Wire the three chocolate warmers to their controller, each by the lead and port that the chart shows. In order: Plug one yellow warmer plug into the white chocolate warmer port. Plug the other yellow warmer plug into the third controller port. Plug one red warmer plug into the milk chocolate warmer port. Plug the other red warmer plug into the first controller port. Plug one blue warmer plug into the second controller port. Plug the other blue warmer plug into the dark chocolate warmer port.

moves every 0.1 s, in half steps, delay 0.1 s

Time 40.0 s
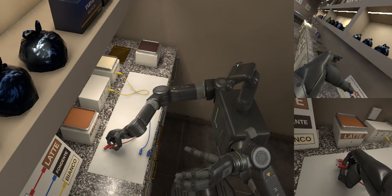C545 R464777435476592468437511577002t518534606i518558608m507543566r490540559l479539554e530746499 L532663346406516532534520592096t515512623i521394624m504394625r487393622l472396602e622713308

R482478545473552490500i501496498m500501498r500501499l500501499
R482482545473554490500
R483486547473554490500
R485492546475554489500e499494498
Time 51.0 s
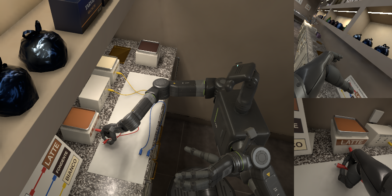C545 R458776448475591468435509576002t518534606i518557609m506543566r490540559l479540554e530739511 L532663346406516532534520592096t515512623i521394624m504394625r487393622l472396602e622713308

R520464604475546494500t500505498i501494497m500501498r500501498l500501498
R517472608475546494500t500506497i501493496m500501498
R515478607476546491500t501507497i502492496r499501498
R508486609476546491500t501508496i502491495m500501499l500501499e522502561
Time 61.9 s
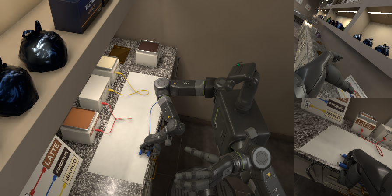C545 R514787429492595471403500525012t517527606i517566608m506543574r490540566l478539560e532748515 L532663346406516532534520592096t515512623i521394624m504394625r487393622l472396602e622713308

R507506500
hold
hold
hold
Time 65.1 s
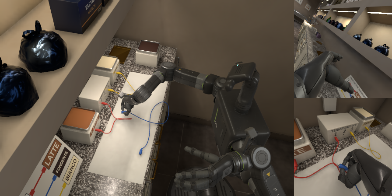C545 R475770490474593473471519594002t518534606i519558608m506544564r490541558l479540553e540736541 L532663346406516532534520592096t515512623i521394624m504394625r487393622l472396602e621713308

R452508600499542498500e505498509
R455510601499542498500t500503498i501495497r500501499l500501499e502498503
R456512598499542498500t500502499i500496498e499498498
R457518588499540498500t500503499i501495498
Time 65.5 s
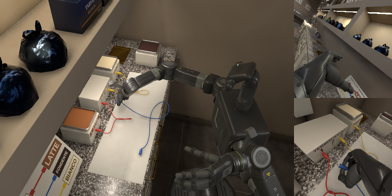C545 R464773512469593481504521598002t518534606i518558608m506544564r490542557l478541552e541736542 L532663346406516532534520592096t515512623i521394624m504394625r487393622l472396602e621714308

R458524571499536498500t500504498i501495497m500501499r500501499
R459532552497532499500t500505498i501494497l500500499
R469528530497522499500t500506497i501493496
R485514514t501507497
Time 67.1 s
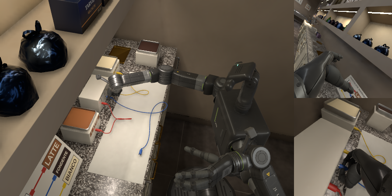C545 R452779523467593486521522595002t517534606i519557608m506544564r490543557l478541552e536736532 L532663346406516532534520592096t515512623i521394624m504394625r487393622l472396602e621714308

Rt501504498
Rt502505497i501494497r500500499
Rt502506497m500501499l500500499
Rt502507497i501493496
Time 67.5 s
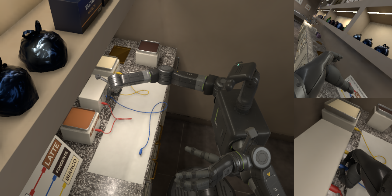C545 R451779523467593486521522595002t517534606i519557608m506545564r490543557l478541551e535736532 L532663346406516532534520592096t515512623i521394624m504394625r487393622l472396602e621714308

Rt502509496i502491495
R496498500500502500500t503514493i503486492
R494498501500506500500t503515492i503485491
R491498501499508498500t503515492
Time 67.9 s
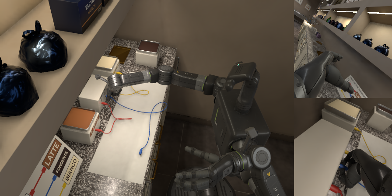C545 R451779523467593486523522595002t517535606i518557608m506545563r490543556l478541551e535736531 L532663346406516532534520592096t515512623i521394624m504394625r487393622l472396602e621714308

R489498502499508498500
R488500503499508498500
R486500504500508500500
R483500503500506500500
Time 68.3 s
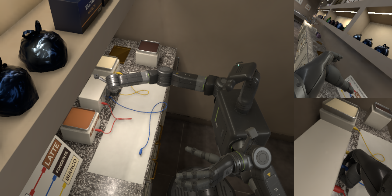C545 R450779523467594488528522593001t516535606i518557608m506545563r490543556l478541551e533735527 L533663346406516532534520592096t515512623i521394624m504394625r487393622l472396602e621714308

R481500504
hold
hold
hold
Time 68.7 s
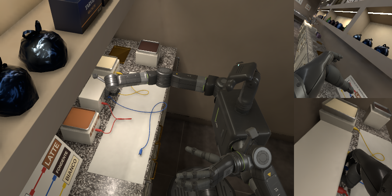C545 R449778523467594489530522593001t515535605i518557608m506545563r490543556l478541551e533735524 L533663346406515532534520592096t515512623i521394624m504394625r487393622l472396602e621713308

R494502501498496501500
R498502501499492503500
R503502501499488503500
R505500501501488502500
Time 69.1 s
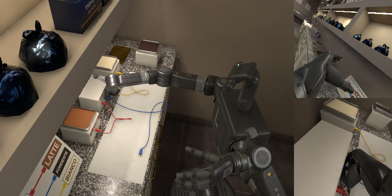C545 R449778523466593487524522595001t517535606i518557608m506545563r490543556l478541551e534735528 L532663346406516532534520592096t515512623i521394624m504394625r487393622l472396602e621714308

R505500501500492500500
R504500500
Rt502511495i502489493m500500499r499501499
Rt502506497i501492496
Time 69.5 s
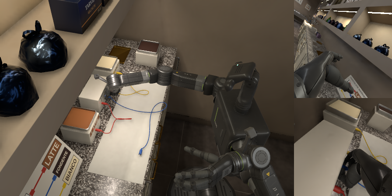C545 R449778523467593486522522595001t518535606i518557608m506545563r490543556l478541551e534736530 L532663346406516532534520592096t515512623i521394624m504394625r487393622l472396602e621714308

Rt502508496i502491495
Rt501504499i501495498
R500500500t499500500i500499500m500500501r501499500
Rt500499500i500501500
Rt500499500i500501500
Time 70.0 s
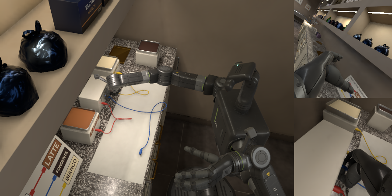C545 R450778523467593486522522595003t518534606i518558609m506545563r490543556l478541551e534736530 L532663346406516532534520592096t515512623i521394624m504394625r487393622l472396602e621714308

R505492501t500498499i500502499
R514478504t500497500i500502500
R534460499t499493501i498508499m500499504r500498502l500499503e514484536
R560450488500496500500t499496501i499507500m500500506r500498506
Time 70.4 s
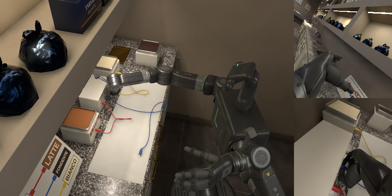C545 R451776523467593486522522595007t518531606i518560608m506545563r491543556l478541551e536735533 L532663346406516532534520592096t515512623i521394624m504394625r487393622l472396602e621714308

R574456464499486503500m500500506r499500505l501498506
R572474430500472504500i500501500m500500506r499499504
R564494404500460504500m500499505r500500502l500500503
R559500391501456506500m500499504r500500502l500500502e505508509
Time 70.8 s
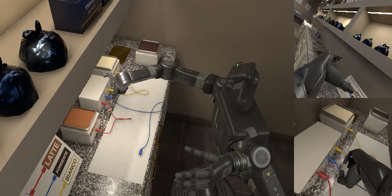C545 R466769510467592481505522597013t517528607i517567608m506544572r490540562l479539557e541736542 L532663346406516532534521592096t515512623i521394624m504394625r487393622l472396602e621714308

R557502388501454506500r500500502l500500502e500506500
R556502386503454505500r500500502e494506490
R555502384503452505500r500500502e489508481
R553502385503452505500r500500502l501500501e486504476
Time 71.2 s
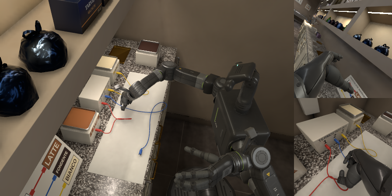C545 R476770490470592474477519595012t517528607i517567608m506544574r490541564l478539559e540737541 L532663346406516532534520592096t515512623i521394624m504394625r487393622l472396602e621714308

R551502386503452505500
R550502387503452505500
R547504387503452505500
R548504384503452505500e478502450
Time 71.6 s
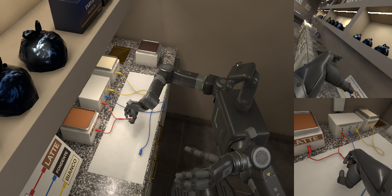C545 R487770467476591467446515583012t517528607i517567608m506544574r490541566l479539560e536738533 L532663346406516532534520592096t515512623i521394624m504394625r487393622l472396602e621713308

R546504385503452505500e478496443
R544502386503452505500e478496439
R543502384506450506500e479498433
R541504385506450506500e482498430
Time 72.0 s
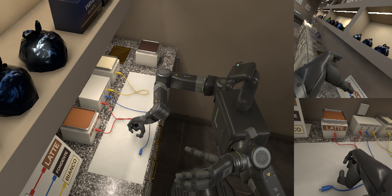C545 R497772440485592464419510558012t517528607i517567608m506544574r490541566l479539560e532738521 L532663346406516532534520592096t515512623i521394624m504394625r487393622l472396602e621713308

R539502382505450504500e484496426
R539504382505450504500e487496422
R531502407503460505500e491496438
R517500450502478503500
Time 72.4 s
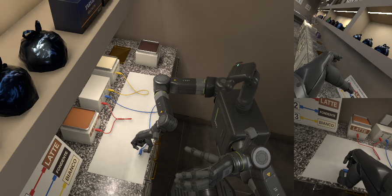C545 R505773419494593464405506531012t517528607i517567608m506544574r490541566l479539560e529737506 L532663346406516532534520592096t515512623i521394624m504394625r487393622l472396602e622713308

hold
hold
hold
B500500499
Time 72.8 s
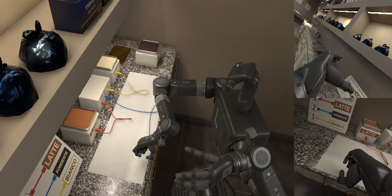C545 R506773416495593464403504526012t517528607i517567608m506544574r490541566l479539560e529736505 L532663346406516532534520592096t515512623i521394624m504394625r487393622l472396602e622713308

B500500492
B500500479
B500500464
B500500451
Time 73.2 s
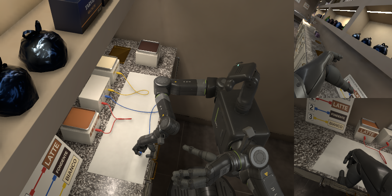C545 R505773420493593464405504530012t517528607i517567608m506544574r490541566l479539560e533737511 L528663349408516536538520590096t515512623i521394624m504394625r487393622l472396602e613713308

B500500441
B500500434
B500501430
B500501429
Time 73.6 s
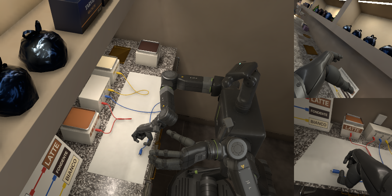C545 R502773446486593466413505550012t517528607i517567608m506544574r490541566l479539560e548737526 L510663372418516555557520580096t515512623i521394624m504394625r487393622l472396602e587713312

B500500434
B500500439
B500500448
B500500460
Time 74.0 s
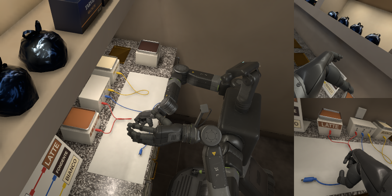C545 R505773467480593470424505565012t517528607i517567608m506544574r490541566l479539560e564737538 L498663393429516569570520568096t515512623i521394624m504394625r487393622l472396602e563713320

B500500475
hold
R503498499
hold
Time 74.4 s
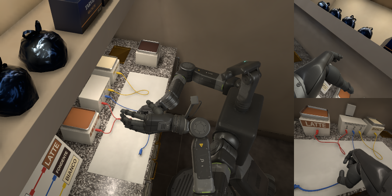C545 R506773472478593471427505568012t517528607i517567608m506544574r490541566l479539560e568737541 L496663399432516572573520565096t515512623i521394624m504394625r487393622l472396602e557713323

hold
hold
hold
E509501
E532504
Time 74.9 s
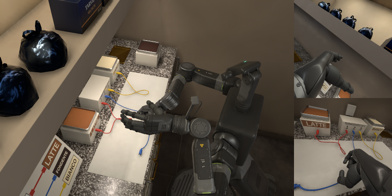C545 R506773472478593471427505568012t517528607i517567608m506544574r490541566l479539560e568737541 L496663398432516572573520565096t515512623i521394624m504394625r487393622l472396602e558713323

E561508
E582510
E582510
E560507
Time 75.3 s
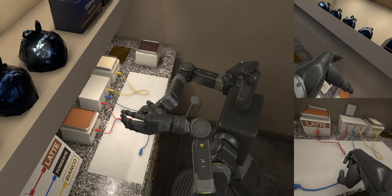C545 R506773472478593471427505568012t517528607i517567608m506544574r490541566l479539560e568737541 L496663398432516572573520565096t515512623i521394624m504394625r487393622l472396602e558713323

hold
hold
hold
hold
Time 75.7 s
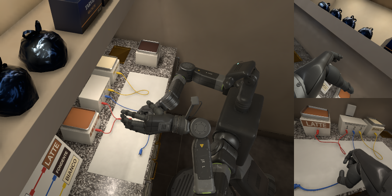C545 R506773472478593471427505568012t517528607i517567608m506544574r490541566l479539560e568737541 L496663398432516572573520565096t515512623i521394624m504394625r487393622l472396602e558713323

hold
hold
R499500467501486502500
R496502430503470501500
R494504402504458502500
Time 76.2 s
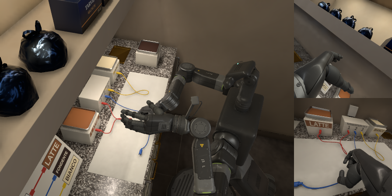C545 R505773463482593469419504558012t517528607i517567608m506544574r490541566l479539560e566737537 L496663398432516572573520565096t515512623i521394624m504394625r487393622l472396602e558713323

R494504395504454502500e473496446
R493508398504454502500e474496445
R494514407502458503500e478502447
R497528425502466503500e484514455
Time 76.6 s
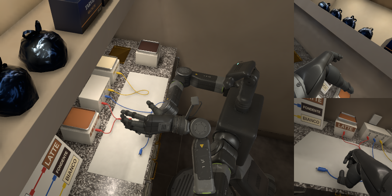C545 R504776443490594468405501531012t517528607i517567608m506544574r490541566l479539560e561737527 L496663398432516572573520565096t515512623i521394624m504394625r487393622l472396602e558713323

R498536441502472503500e489518466
R499526467501484502500
R499510488
hold
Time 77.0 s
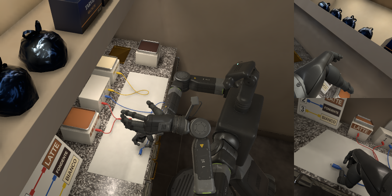C545 R504781437493595468402500522012t517528607i517567608m506544574r490541566l479539560e560739522 L496663398432516572573520565096t515512623i521394624m504394625r487393622l472396602e558713323

hold
hold
hold
R495510489
R490522478498498501500
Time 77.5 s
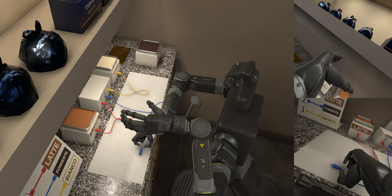C545 R504781437493594468402500522012t517528607i517567608m506544574r490541566l479539560e560740521 L496663398432516572573520565096t515512623i521394624m504394625r487393622l472396602e558713323

R489530474
R494528480
R499520491
R502514499
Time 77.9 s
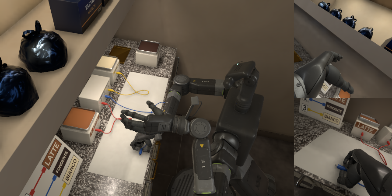C545 R502787432493594467402500521012t517528607i517567608m506544574r490541566l479539560e559743517 L496663398432516572573520565096t515512623i521394624m504394625r487393622l472396602e558713323

R501508502
hold
R501502502
hold
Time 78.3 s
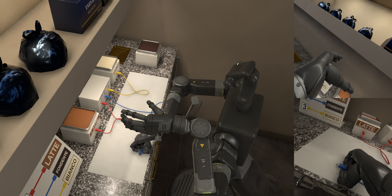C545 R502788432493594467402500521012t517528606i517567608m506544574r490541566l479539560e559744517 L496663398432516572573520565096t515512623i521394624m504394625r487393622l472396602e558713323

hold
Rt500505500i500495500
hold
Ri500495500
Ri501495500
Ri501495500
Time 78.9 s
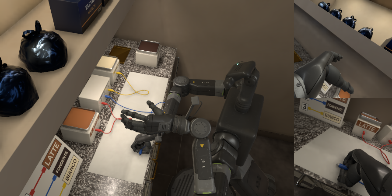C545 R502788432493594467402500521005t518532606i518562608m506544574r490541566l479539560e559744517 L496663398432516572573520565096t515512623i521394624m504394625r487393622l472396602e558713323

Rt500501501i501495500
Rt500499500i500499499
Rt500502498i500497498m500500499r500500498l500500499
Rt501506497i501494496m500500497r500500497l500500497
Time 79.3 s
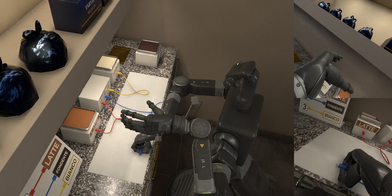C545 R502788432492594467402500521004t518532606i519559608m506544574r490541566l479539560e559744517 L496663398432516572573520565096t515512623i521394624m504394625r487393622l472396602e558713323

Rt500507497
R502488506499504498500i501493498m500500497r500500497
R503468512499510498500t500505498i501494498m500500497r500500497l501501498
R507452524497514499500t500502499i500497499m500500497l501501498
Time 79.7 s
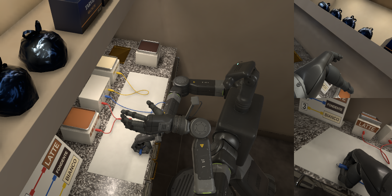C545 R502787432493594467403500523002t518534605i518558608m507544570r490541562l479539557e559743517 L496663398432516572573520565096t515512623i521394624m504394625r487393622l472396602e558713323

R512452538496516498500t500502499m500500497r500500497l501501498e504472527
R517460561495518496500m500500497l500500498
R522470585496520498500i501496498m500500497r500501497l500500498
R526480601496522498500i501495498l500500498
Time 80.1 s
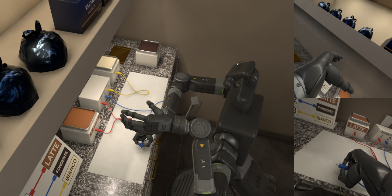C545 R504778441490593466406502534002t518534606i518558608m507544566r490541559l479540554e561739526 L496663398432516572573520565096t515512623i521394624m504394625r487393622l472396602e558713323

R529482609495524496500t500503498m500501498l500501498e536496577
R529484609497524495500t500504498i501494497m500501498r499501498e542494578
R528484612497524495500t500505497i501493496e546494578
R530486611495522496500t501506498i502492496r500501499l500501499e552496576
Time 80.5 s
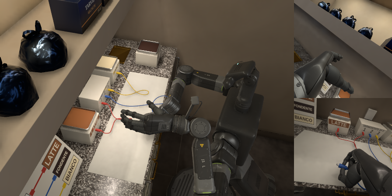C545 R509775463486593465413505549002t518534606i518558608m507545564r490542557l479541552e570739542 L496663398432516572573520565096t515512623i521394624m504394625r487393622l472396602e558713323

R529488613495524496500t501507497m500500499r500501499e558496574
R530488611496522498500e562496569
R530490611497522495500i501492496e564496565
R530490611497524495500t501504498i500495497e568498560
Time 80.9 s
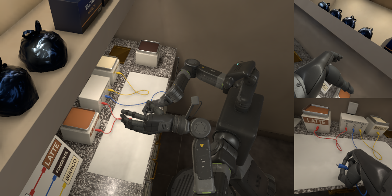C545 R516773488482592464423509563002t518534606i520558608m507545563r490543556l478542551e582738557 L496663398432516572573520565096t515512623i521394624m504394625r487393622l472396602e558713323

R528490612495524496500t500502499i499497498e573496557
R528492612496524498500m500500501r500500501e575496553
R530494611495522496500l500499501e577496549
R530492611497522495500e578494543
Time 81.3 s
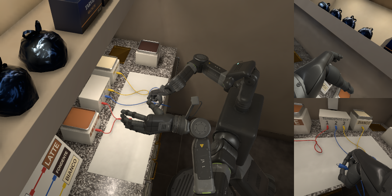C545 R520771507478591465434513574002t518534606i518558608m507545563r490543556l478542551e598738569 L496663398432516572573520565096t515512623i521394624m504394625r487393622l472396602e558714323

R530492611497524495500e575494536
R530494611496524498500e578494532
R530498611496524498500e577494527
R528496612496524498500
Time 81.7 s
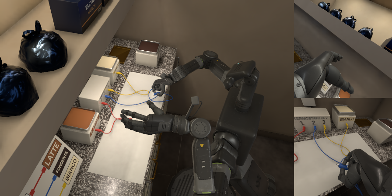C545 R526770532474590466448517584002t518534606i518558608m507545564r490543557l478541552e613736575 L496663398432516572573520565096t515512623i521394624m504394625r487393622l472396602e557714323

R528496612495524496500
R530498611497524495500
R529500609498524497500
R527500610496522498500
